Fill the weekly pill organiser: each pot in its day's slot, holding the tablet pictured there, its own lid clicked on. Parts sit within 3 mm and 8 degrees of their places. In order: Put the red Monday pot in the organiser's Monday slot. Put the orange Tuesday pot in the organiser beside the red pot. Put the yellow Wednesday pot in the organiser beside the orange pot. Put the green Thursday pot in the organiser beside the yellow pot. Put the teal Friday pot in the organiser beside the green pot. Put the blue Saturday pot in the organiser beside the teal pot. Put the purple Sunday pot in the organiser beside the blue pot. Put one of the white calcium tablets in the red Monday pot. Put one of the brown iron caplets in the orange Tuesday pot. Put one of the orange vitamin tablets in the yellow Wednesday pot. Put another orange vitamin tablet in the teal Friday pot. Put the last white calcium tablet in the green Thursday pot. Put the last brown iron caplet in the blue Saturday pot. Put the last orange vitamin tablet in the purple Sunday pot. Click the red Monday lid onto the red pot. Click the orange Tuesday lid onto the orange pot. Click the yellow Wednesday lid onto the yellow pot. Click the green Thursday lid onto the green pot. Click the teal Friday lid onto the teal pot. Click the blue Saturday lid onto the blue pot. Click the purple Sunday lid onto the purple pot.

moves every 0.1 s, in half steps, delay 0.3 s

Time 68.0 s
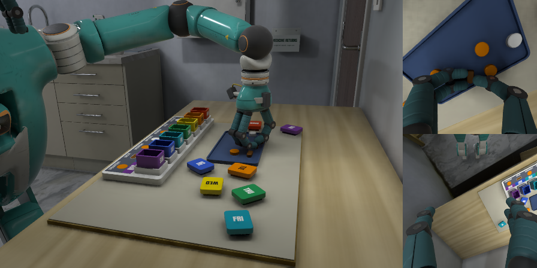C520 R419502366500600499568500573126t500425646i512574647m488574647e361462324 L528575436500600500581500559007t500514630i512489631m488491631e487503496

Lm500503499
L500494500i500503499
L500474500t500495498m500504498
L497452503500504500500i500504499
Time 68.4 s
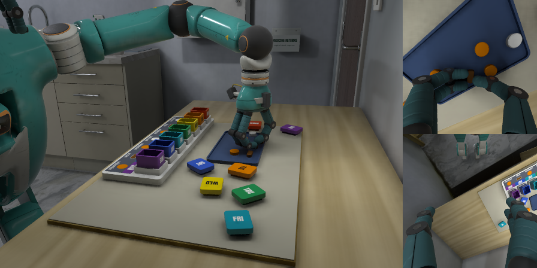C520 R419502366500600499568500573126t500425646i512574647m488574647e361462324 L528575436500600500581500559006t500513629i512490630m488490630e487503496

L475436522500518500500
L453436544500534500500
L433456562500546500500
L424480573502556499500
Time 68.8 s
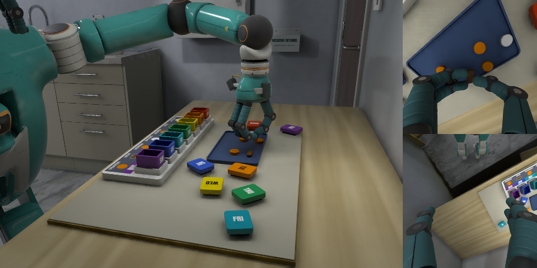C520 R419502366500600499568500573126t500425646i512574647m488574647e361462324 L527568436500600500582500557006t500513629i512490630m488490631e486501497

L419496577501560502500
L416500576501560502500e425482575
L416504576500560500500e418486573
L422506572500558500500e415490566
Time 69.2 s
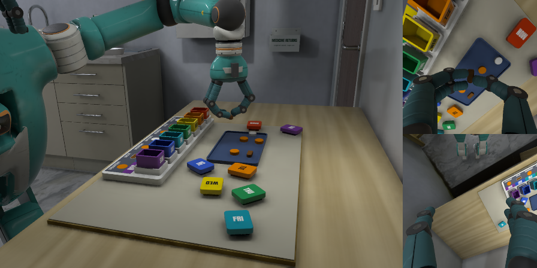C520 R419502366500600499568500573126t500425646i512574647m488574647e361462324 L513560450501600500597499524006t500513629i512490631m488490631e476496511

L440512558501544502500e432492546
L460516539501530502500e454496527
L482510518501516502500
L495504506
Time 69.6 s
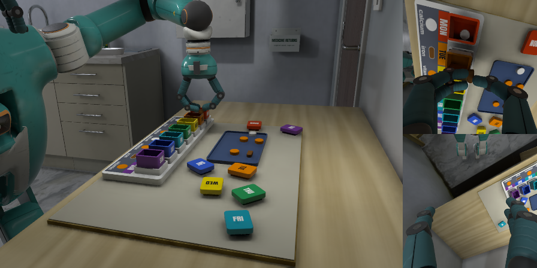C520 R419502367500600499568500573126t500425646i512574647m488574647e361462324 L496561466501600500598499481006t500513629i512490631m488490631e458492527

L500500500
hold
Lt500496498i500503498
L499502498t500499499i500501499m500501499
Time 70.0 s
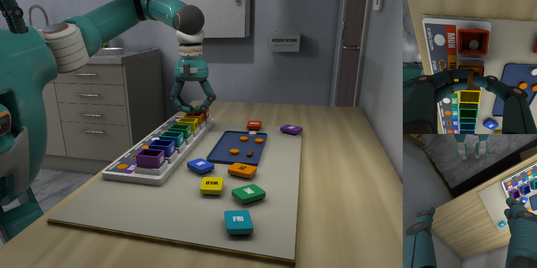C520 R419502366500600499568500573126t500425646i512574647m488574647e361463324 L492562469500600500596500472006t500513629i512490631m488490631e452492531

Lt500501500i500499500m500499500
Lt500502500i500498500m500497500
L502498499t500504500i500496500m500496500
L502494499t500509501i500490500m500490500
L503490497t500507500
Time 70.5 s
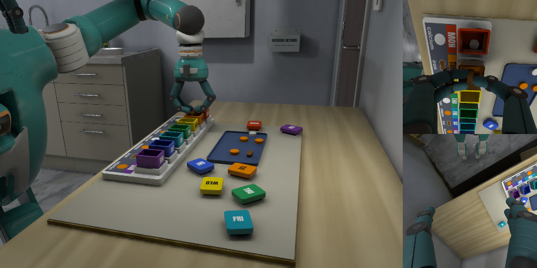C520 R419502366500600499568500573126t500425646i512574647m488574647e361463324 L492563469500600500596500472006t500513629i512490630m488490631e453492531

L519492486500492500500
L540496473500484500500
L562500458500478500500
L576500448500472500500
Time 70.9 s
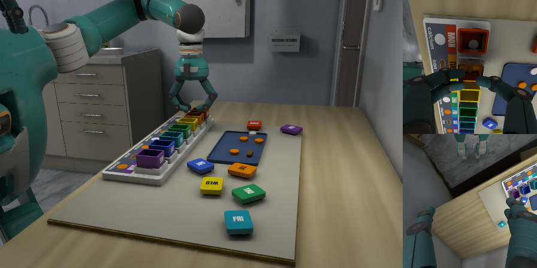C520 R419502366500600499568500573126t500425646i512574647m488574647e361463324 L492562469500600500596500472021t500520630i512482631m488482631e453492531

L583502443500468500500
L584504445499468498500
L582516446499470498500
L573532451500472500500
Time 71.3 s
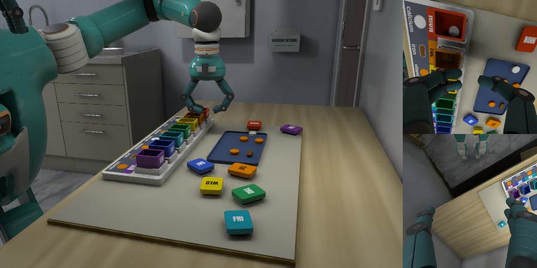C520 R419502366500600499568500573126t500425646i512574647m488574647e361463324 L504561461499600500599501487025t500522629i512479631m488479631e465493523

L548540466499482498500
L521540487501492498500
L504524499
L500510500
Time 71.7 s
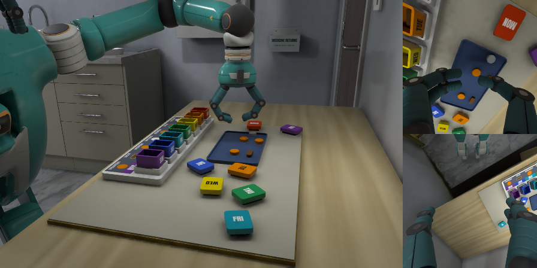C520 R419502366500600499568500573126t500425646i512574647m488574647e361463324 L521565449499600500600501510025t500522629i512479631m488479631e478497509

hold
hold
L501510502
L501520502
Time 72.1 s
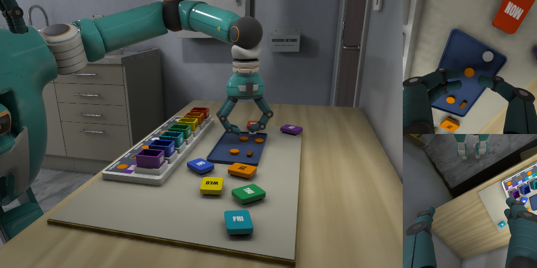C520 R419502367500600499568500573126t500425646i512574647m488574647e361463324 L524570447500600501599500514025t500522629i512479631m488479631e481499506

L501522502
L500518500
hold
L500504500
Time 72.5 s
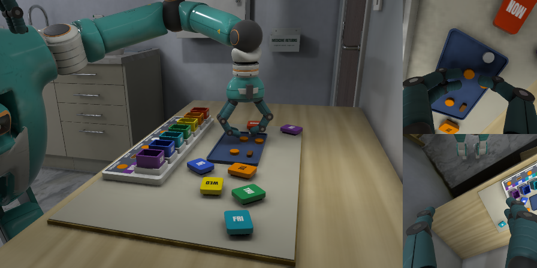C520 R419502366500600499568500573126t500425646i512574647m488574647e361463324 L524573448500600501599500513025t500522629i512479631m488479631e481500506

L500500500
hold
Lt500494500i500504500m500504500
Li500505500m500505500
Lt500494500i500505500m500505500
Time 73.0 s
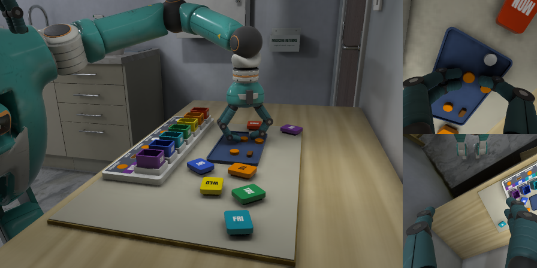C520 R419502366500600499568500573126t500425646i512574647m488574647e361463324 L524575448500600501599500513025t500522629i512479631m488479631e481500506

Li500505500m500505500
Lt500498500i500505500m500505500
Lt500498500i500505500m500505500
Lt500503500i500500499m500505500
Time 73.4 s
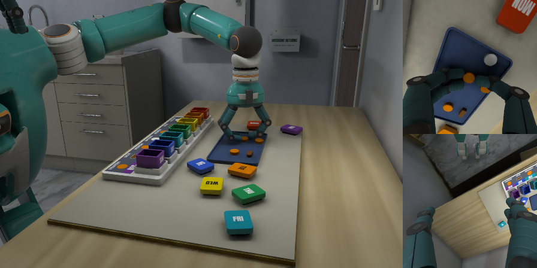C520 R419502366500600499568500573126t500425646i512574647m488574647e361463324 L524575448500600501599500513015t500516629i512484631m488484631e481500506

Lt500500499i500502499m500501499
Lt500497498i500503498m500502498
Lt500496498
Lt500497499m500501499
L500500500t500497499
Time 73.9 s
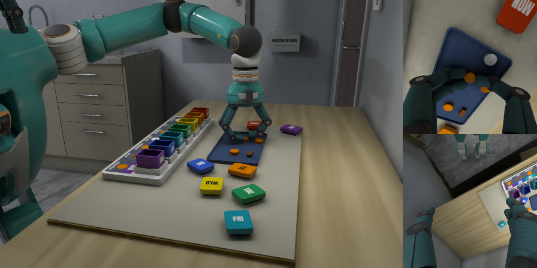C520 R419502366500600499568500573126t500425646i512574647m488574647e361463324 L524575448500600500599500513013t500517630i512486631m488488631e481500506

L500496500i500504498
L500476500t500496498m500502499
L494452502
L469436509
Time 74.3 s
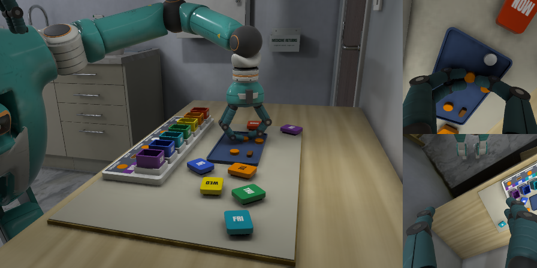C520 R419502366500600499568500573126t500425646i512574647m488574647e361463324 L524575448500600501599500513012t500516629i512486631m488488630e481500506

L440436516i500505498
L415454522
L401480524t500495498m500503499
L395498526i500506497e445486554
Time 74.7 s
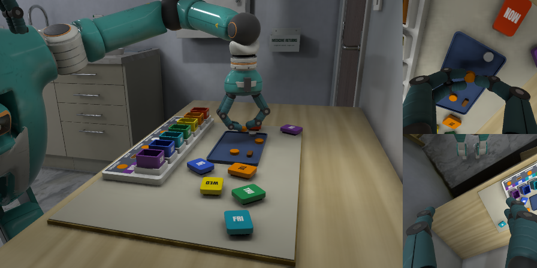C520 R419502366500600499568500573126t500425646i512574647m488574647e361463324 L522566448500600500599500513012t500516629i512486631m488488630e479498508

L397506525t500494497e448494549
L418512521
L448514514
L475512506
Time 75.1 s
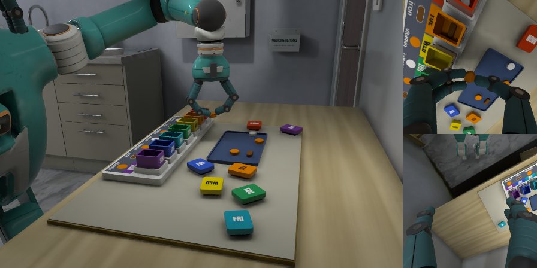C520 R419502366500600499568500573126t500425646i512574647m488574647e361463324 L502560453501600501599499513012t500516630i512486631m488488631e468493519

hold
hold
hold
Lt500496498i500505498
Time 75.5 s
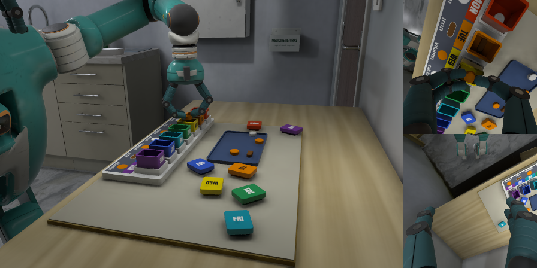C520 R419502366500600499568500573126t500425646i512574647m488574647e361463324 L489562457501600500599499513012t500516630i512486631m488488631e462493525

Lt500499499i500502499m500501499
Lt500501500i500499500m500499500
Lt500502500i500498500m500497500
L500494500t500504500i500496500m500496500
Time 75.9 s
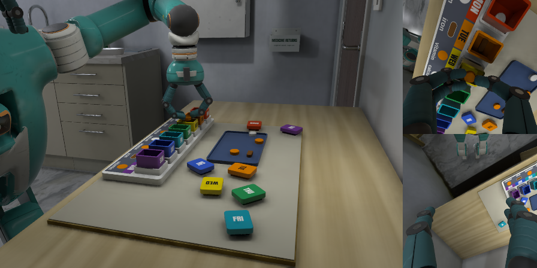C520 R419502366500600499568500573126t500425646i512574647m488574647e361463324 L489563456500600500599500513012t500516630i512486631m488488631e462493525

L503490497t500506500i500493500m500492500
L518492482500498500500t500504500
L533498465500496500500
L552500444500492500500
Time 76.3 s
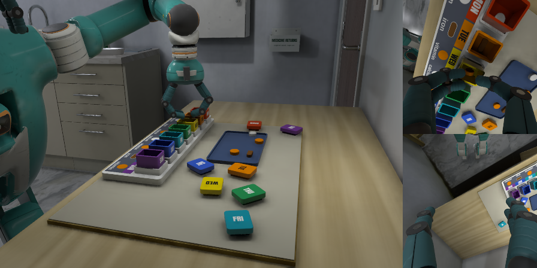C520 R419502366500600499568500573126t500425646i512574647m488574647e361463324 L489562456500600500599500513017t500519630i512484631m488485631e462493525

L566500430500490500500
L573500423500490500500
L571504424500490500500
L569516425499490498500
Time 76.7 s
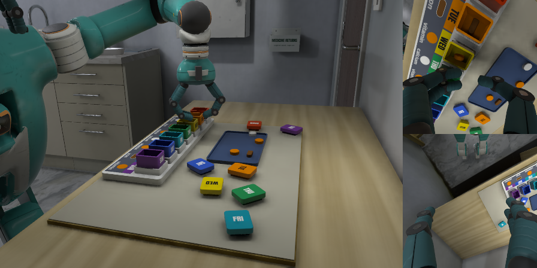C520 R419502366500600499568500573126t500425646i512574647m488574647e361463324 L497561447500600500598500518026t500522630i512479631m488479631e469494518

L563530433499490498500e544518426
L541540456
L519538482
L505526496
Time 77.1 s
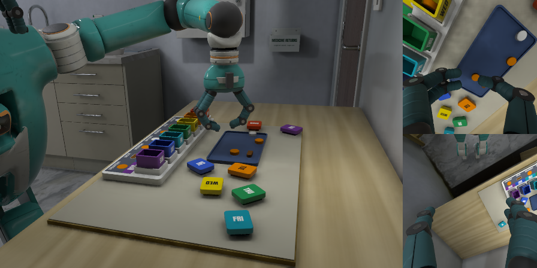C520 R419502366500600499568500573126t500425646i512574647m488574647e361462324 L513564431499600500597500525026t500522630i512479631m488479631e483499501

hold
L498502501
hold
L501502502500498500500
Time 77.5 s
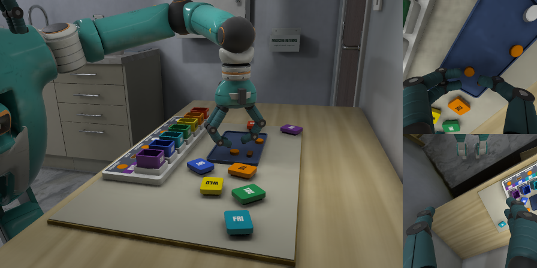C520 R419502367500600499568500573126t500425646i512574647m488574647e361462324 L517570427500600500596500526026t500522630i512479631m488479631e487501494

L501510502
L501520502
L501522502
L500518500
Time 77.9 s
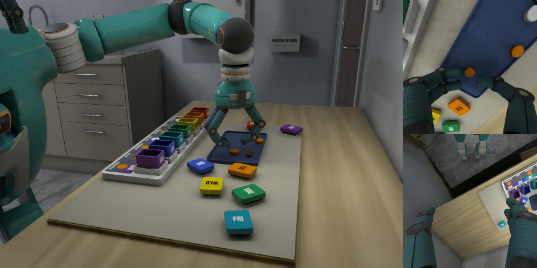C520 R419502366500600499568500573126t500425646i512574647m488574647e361462324 L517571427500600500596500527026t500522630i512479631m488479631e487501494

L500510500
L500504500
hold
hold
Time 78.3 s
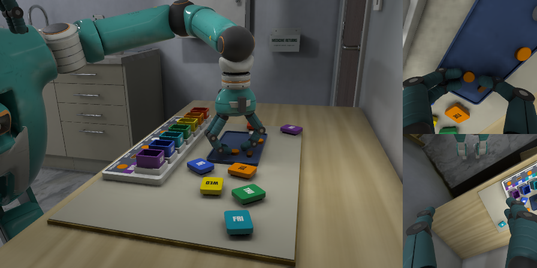C520 R419502366500600499568500573126t500425646i512574647m488574647e361462324 L517575428500600500596500527026t500522630i512479631m488479631e487502494

Lt500493500i500506500m500505500
hold
Lm500505500
Lt500497500i500506500m500505500
Lt500498500i500506500m500505500
Lt500498500m500505500
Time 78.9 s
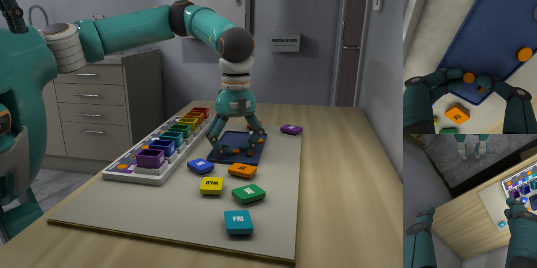C520 R419502366500600499568500573126t500425646i512574647m488574647e361462324 L517575428500600500596500527018t500517630i512482631m488482631e487502494

Lt500501499i500501499m500501500
Lt500498497i500502497m500502498
Lt500496496i500504496m500503497
Lt500497498i500503498
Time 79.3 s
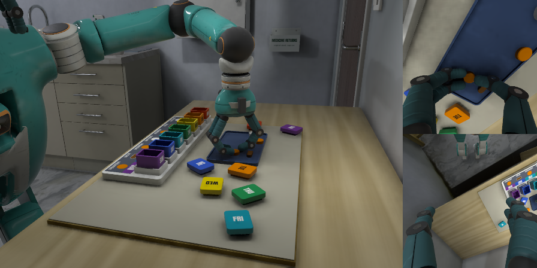C520 R419502366500600499568500573126t500425646i512574647m488574647e361462324 L517575427500600500596500527012t500515631i512487632m488486632e487502494

hold
L500498500
L500486500
L500462500
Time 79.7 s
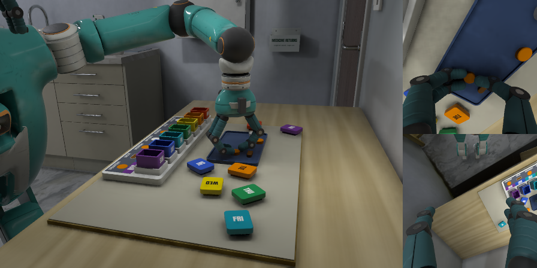C520 R419502366500600499568500573126t500425646i512574647m488574647e361462324 L517575428500600500596500527012t500516629i512487630m488486630e487502494

L484444501
L455434503
L426444506
L406466508
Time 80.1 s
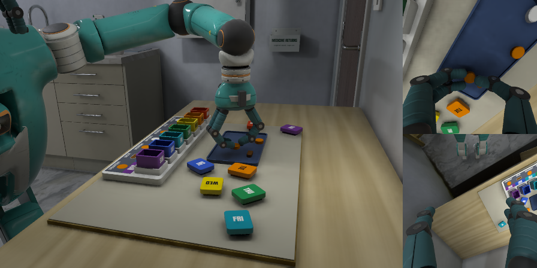C520 R419502366500600499568500573126t500425646i512574647m488574647e361462324 L516570428500600500596500527012t500516629i512487630m488486630e487502495

L394490507t500496498
L391500506
L406508506
L432514504
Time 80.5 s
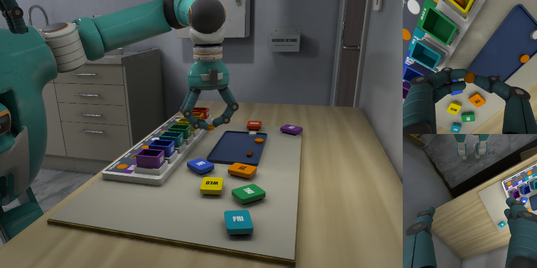C520 R419502366500600499568500573126t500425646i512574647m488574647e361462324 L500560429500600500596500527012t500516629i512487630m488486630e483498500

L461514503
Lt500498498i500502499m500502499
L498502501
hold
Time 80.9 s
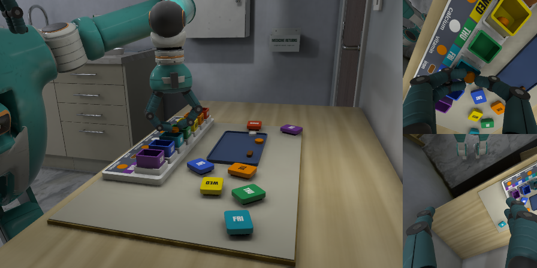C520 R419502366500600499568500573126t500425646i512574647m488574647e361462324 L482562430500600500596500527012t500516629i512487630m488486630e481496504

hold
L501502498t500499500i500501500m500501500
Lt500500501i500501500m500501500
Lt500502500i500498500m500498500
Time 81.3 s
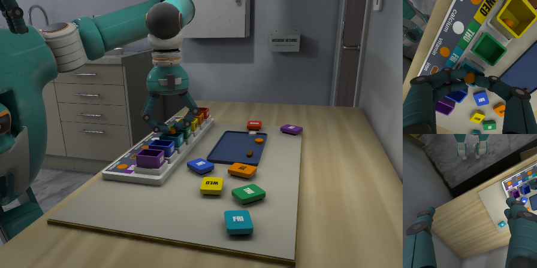C520 R419502366500600499568500573126t500425646i512574647m488574647e361462324 L481562430500600500596500527012t500516629i512487630m488486630e481497504

L500498500t500503500i500497500m500497500
L500494500t500505500i500493500m500494500
L502490501
L520492511500502500500t500502500
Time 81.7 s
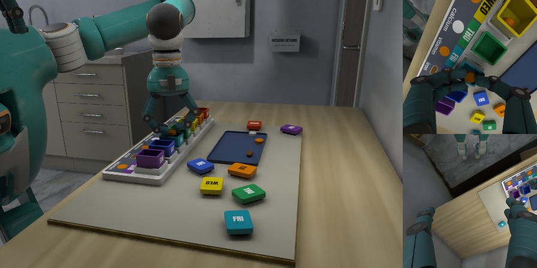C520 R419502366500600499568500573126t500425646i512574647m488574647e361462324 L481563430500600500596500527013t500517629i512487630m488486630e481497504

L540498521500504500500m500498500
L560500534500506500500
L575500542500506500500
L582500544500506500500
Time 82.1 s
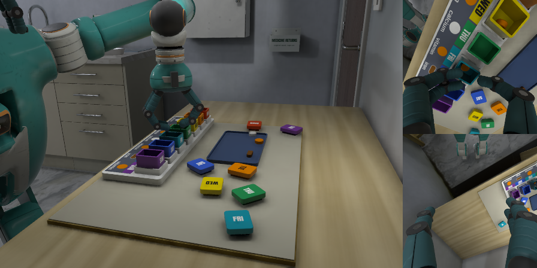C520 R419502366500600499568500573126t500425646i512574647m488574647e361462324 L484561431500600500596500526023t500521629i512481631m488481630e481496505

L583500546500506500500
L585500545499506498500
L585500545499508498500
L582502544499508498500
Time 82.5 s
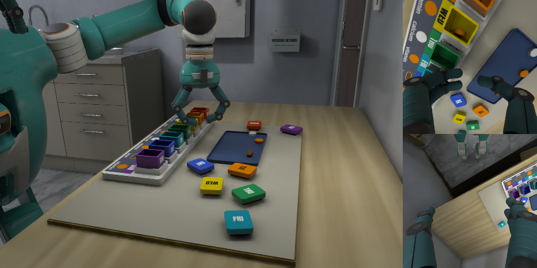C520 R419502366500600499568500573126t500425646i512574647m488574647e361462324 L500561440499600500598501522024t500521629i512480631m488480630e477496510

L582506544500506500500
L579520541502506499500
L570534537501506498500
L545540524
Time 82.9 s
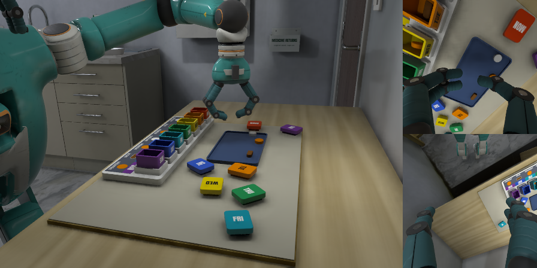C520 R419502366500600499568500573126t500425646i512574647m488574647e361462324 L518561450500600499599501517024t500521629i512480631m488480630e476496511

L520538511
L504524501
hold
hold
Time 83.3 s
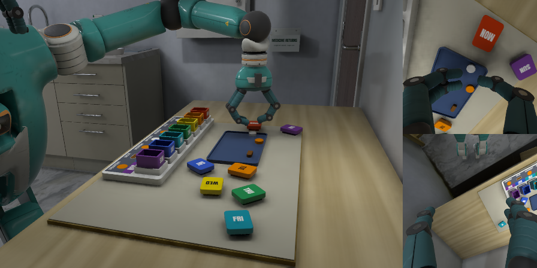C520 R419502366500600499568500573126t500425646i512574647m488574647e361462324 L530568456500600500599500514024t500521629i512480631m488480630e479498509

hold
L501510502
L501522504
L501524502
L500518500
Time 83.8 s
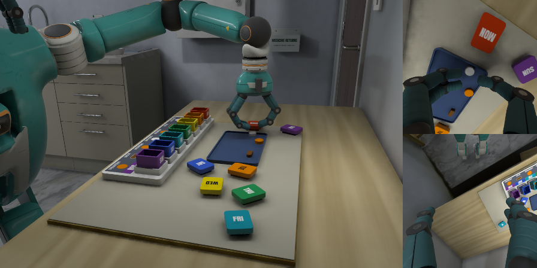C520 R419502366500600499568500573126t500425646i512574647m488574647e361462324 L531570456500600500599500514024t500521629i512480631m488480630e479499508

L500510500
hold
L500500500
hold
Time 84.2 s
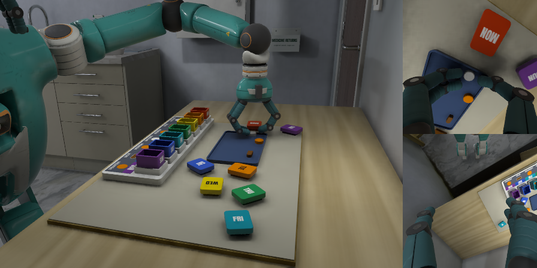C520 R419502366500600499568500573126t500425646i512574647m488574647e361462324 L531575457500600500599500514024t500521629i512480631m488480630e480500508

Lt500495500i500504500m500504500
Lt500494500i500505500m500505500
Li500505500
Lt500497500i500505500m500505500
Lt500498500i500505500m500505500
Lt500498500i500505500m500505500
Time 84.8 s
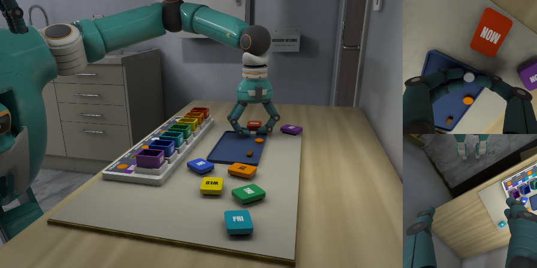C520 R419502366500600499568500573126t500425646i512574647m488574647e361462324 L531575457500600500599500514018t500518629i512483631m488483630e480500508

Lt500502500i500500499m500505500
Lm500505500
Lm500505500
Lm500505500
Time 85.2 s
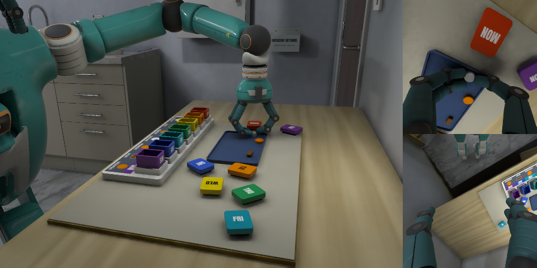C520 R419502366500600499568500573126t500425646i512574647m488574647e361462324 L531575457500600500599500514011t500515630i512486632m488488631e480500508

Lt500497499i500502500m500500499
Lt500495498i500504499m500501498
Lm500500499
Lt500497499i500503499
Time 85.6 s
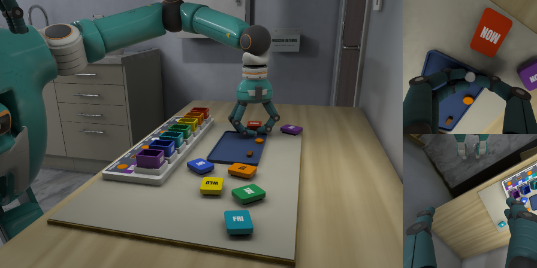C520 R419502366500600499568500573126t500425646i512574647m488574647e361462324 L531575457500600500599500514010t500517629i512486630m488494631e480500508

L500494500
L500474500
L496452499i500504498
L470438492
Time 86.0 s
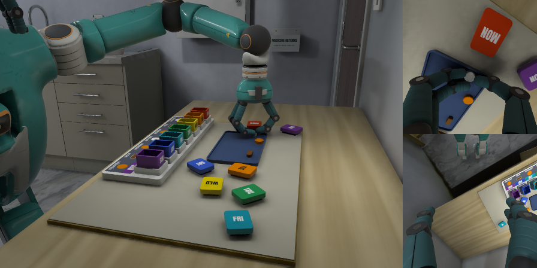C520 R419502366500600499568500573126t500425646i512574647m488574647e361462324 L531575457500600500599500514008t500515629i512486631m488494629e480500508

L442434482
L418454477
L401478472t500497499i500505498
L395494469i500506497m500501499
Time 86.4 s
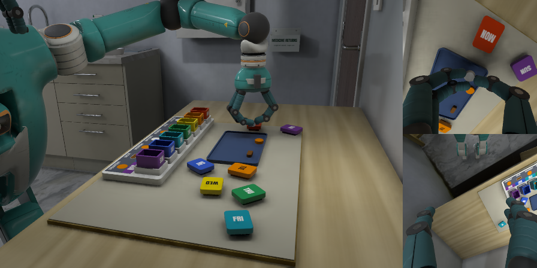C520 R419502366500600499568500573126t500425646i512574647m488574647e361462324 L528566456500600500599500514008t500515629i512486631m488494630e478498510

L395500469t500496498
L395504469t500495498m500502499
L399506470
L422512476i500507497
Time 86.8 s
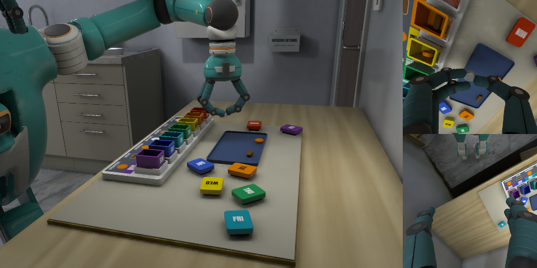C520 R419502366500600499568500573126t500425646i512574647m488574647e361462324 L509560450501600500599499514008t500515629i512486631m488494630e472494515

L449514484t500495497i500508496m500501500
L475510493t500496498i500507496
L493504498501502502500t500497499i500506497m500499501
Lt500498499
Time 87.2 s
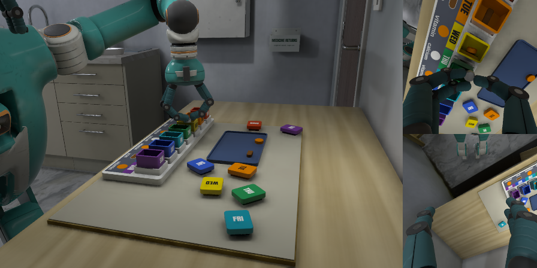C520 R419502366500600499568500573126t500425646i512574647m488574647e361462324 L488561444501600500599499514007t500514630i512486631m488496629e471493516

hold
hold
Li500505497
L499500498t500499499i500503498
